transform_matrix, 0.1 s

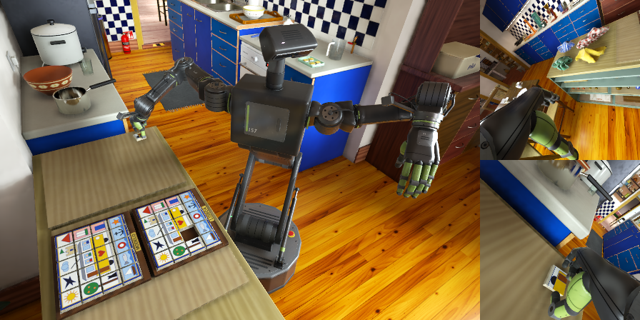R 69 -610 27, 0 0 -100, -54 -84 0, 33, tips 16 14 109, 16 80 110, 6 43 74, -10 40 66, -21 39 60. L 324 430 311, 0 0 -100, -100 0 0, 96, tips 15 12 123, 21 -106 124, 4 -106 125, -13 -107 122, -28 -104 102. Base. Camera 1016 185 813, -75 -23 -62, -32 95 4
right matrix: 0.843 -0.537 0.000 0.069 -0.537 -0.843 0.005 -0.610 -0.002 -0.004 -1.000 0.027; gripper: 0.033; thumb: 0.016 0.014 0.109; index: 0.016 0.080 0.110; middle: 0.006 0.043 0.074; ring: -0.010 0.040 0.066; little: -0.021 0.039 0.060
left matrix: 0.001 -1.000 0.001 0.324 -1.000 -0.001 -0.002 0.430 0.002 -0.001 -1.000 0.311; gripper: 0.096; thumb: 0.015 0.012 0.123; index: 0.021 -0.106 0.124; middle: 0.004 -0.106 0.125; ring: -0.013 -0.107 0.122; little: -0.028 -0.104 0.102
base: 0.000 0.000 0.000

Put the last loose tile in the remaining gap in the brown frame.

right matrix: 0.841 -0.541 -0.001 0.068 -0.541 -0.841 0.003 -0.610 -0.003 -0.002 -1.000 0.026
left matrix: 0.001 -1.000 0.001 0.325 -1.000 -0.001 -0.002 0.430 0.002 -0.001 -1.000 0.311
